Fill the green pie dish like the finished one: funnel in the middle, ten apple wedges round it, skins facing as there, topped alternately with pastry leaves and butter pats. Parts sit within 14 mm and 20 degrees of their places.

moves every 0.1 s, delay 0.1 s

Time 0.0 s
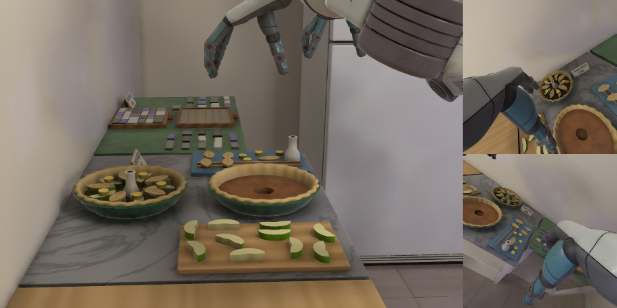C517 R569555657499600500400499494119t521486652i530630654m506630655e666582699 L509549555500600500600500506119t522514652i530370654m506370654e558517445

hold
Li499500500m500502500
Li497500500m500524498
Li495500500m500553482
Li493500499m502565454
Lm503547449
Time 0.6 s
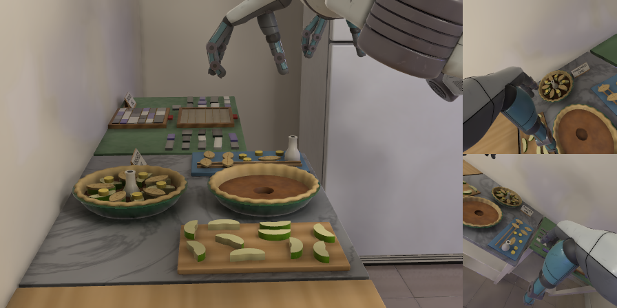C517 R569555657499600500400499494119t521486652i530630654m506630655e666582699 L509549555500600500600500506101t521514652i526371653m506413643e558517445

Lm502520465
hold
Lm500502492
Lm500500494
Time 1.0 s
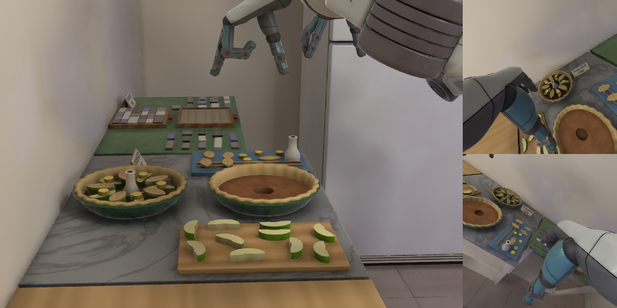C517 R569555657499600500400499494119t521486652i530630654m506630655e666582699 L509549555500600500600500506084t522514652i522374654m508445599e558517445

Ri499500500m500498500
Ri497500500m500476498
Ri494500500m501446482
Ri493500499m502434454
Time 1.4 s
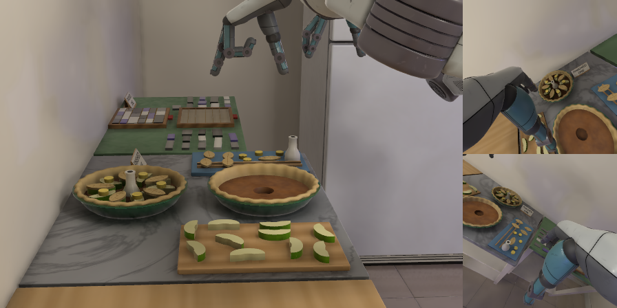C517 R569555657499600500400499494119t521486652i529630654m506623654e666582699 L509549555500600500600500506084t522514652i522374654m508445593e558517445

Rm502454449
Rm502481465
Rm501495486
Rm500498492
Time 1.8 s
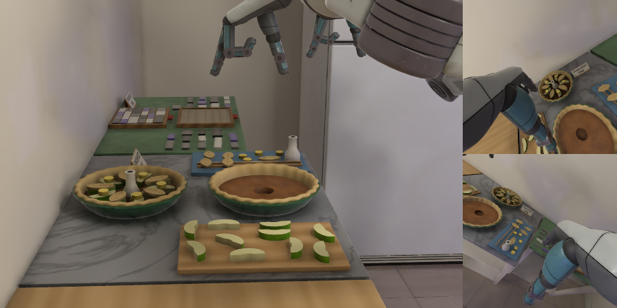C517 R569555657499600500400499494084t521486652i522626654m508555600e666582699 L509549555500600500600500506084t522514652i522374654m508445593e558517445

Rm500500494
hold
R498500498500499500500
R495501495500497500500
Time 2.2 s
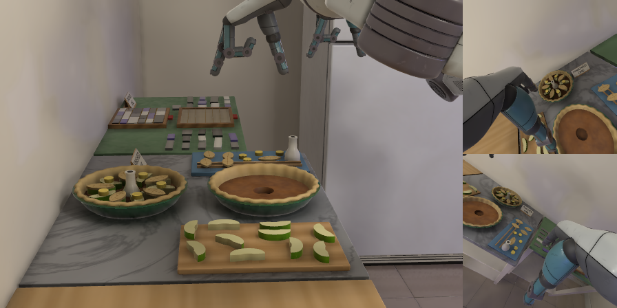C517 R569555657499600500400499494084t521486652i522626654m508555593e666582699 L509549555500600500600500506084t522514652i522374654m508445593e558517445

R492501491500496500500
R489501487500494500500e489494501
R486502483500492500500e486493501
R483503480500491501500e486491501
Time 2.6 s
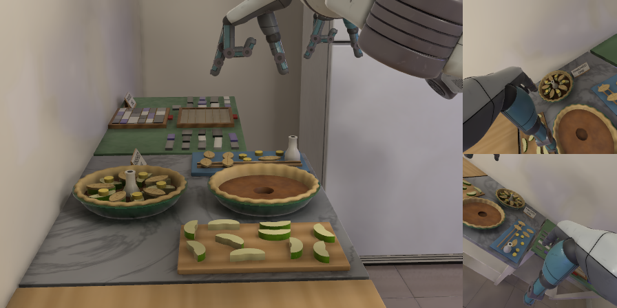C517 R566555653500600500401500487084t521486652i522626654m508555593e662579700 L509549555500600500600500506084t522514652i522374654m508445593e558517445

R482503476500490501500e486489502
R481504474501488500500e485488503
R480504472501487500500e484486503
R480505471500487500500e483484502
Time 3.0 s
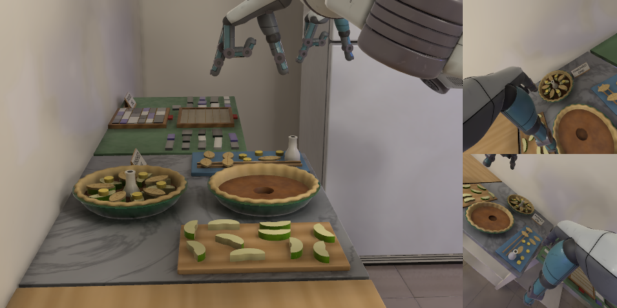C517 R558557644500600502404500472084t521486652i522625654m508555593e656573701 L509549555500600500600500506084t522514652i522374654m508445593e558517445

R481506470500487500500e484483502
R482507470500487500500e486481502
R482508470500487500500e487479502
R484510472499488500500e489479501
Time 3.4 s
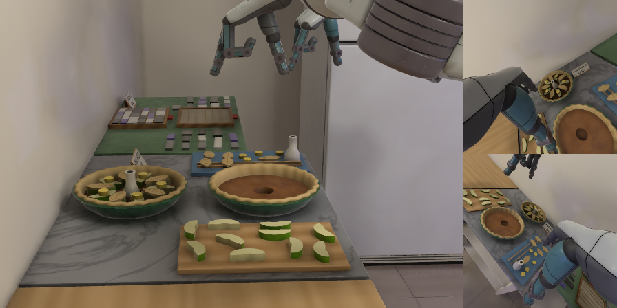C517 R552559633500600503410501457084t521486652i522625654m508555593e651567701 L508549555500600500600500506084t522514652i522374654m508445593e558517445

R485511475499489500500e492477501
R487512478499490500500e493476500 Le500500500
R488513481500491500500e495475499
R490513485499492500500
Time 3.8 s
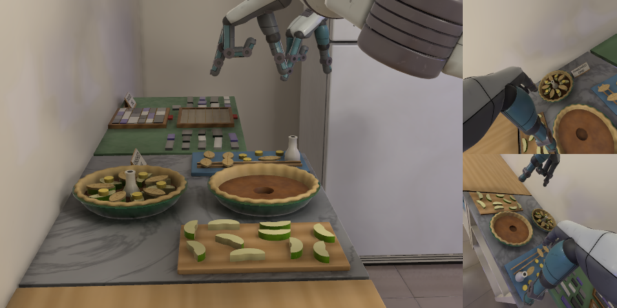C517 R546563623501600503417502444084t521486652i522625654m508555593e647556702 L509549555500600500600500506084t522514652i522374654m508445593e558517445

R491513489499493500500
R492514493499495500500e502476499 Le500500501
R493514497499496500500e506473499
R494514501499497500500e509473499
